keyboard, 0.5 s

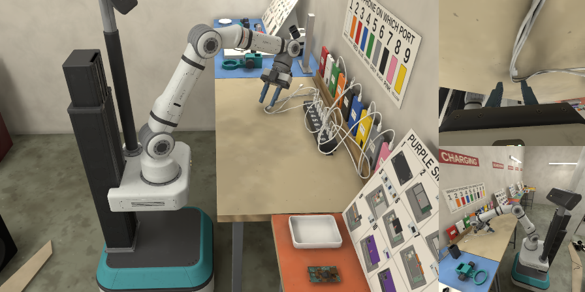R 176 738 1310, -39 75 -54, 82 2 -57, 37. Base. Camera 772, -1 59 81, 100 1 0

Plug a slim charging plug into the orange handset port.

> a9 f4 s7
